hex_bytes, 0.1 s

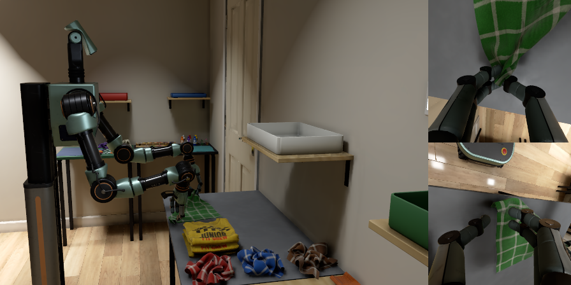R -158 602 1564, -19 90 38, -38 -43 82, 28, tips 0 -23 145, 12 22 146, -12 22 146. L -93 611 1906, 21 97 -12, -96 18 -23, 0, tips 0 3 144, 12 -4 148, -12 -2 145. Base. Camera 1413, 0 18 98, 100 -1 0

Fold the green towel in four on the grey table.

79C82377184C7FD77CC62800800800800800800800800800800800800800800800FEE800800800800800800800800800800800800
